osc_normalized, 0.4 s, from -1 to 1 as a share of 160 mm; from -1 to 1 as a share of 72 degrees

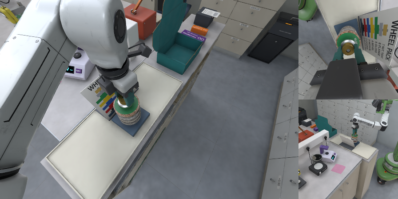R 694 309 189, 0 -1 -100, 54 84 -1, 36. Base. Head 8 60. Camera 508 204 521, 49 7 -87, 14 -99 0

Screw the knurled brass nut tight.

[0.000, -0.002, -0.003, -0.002, 0.001, -0.704, 0.44, 0.000, 0.000, 0.000, 0.000, 0.000]
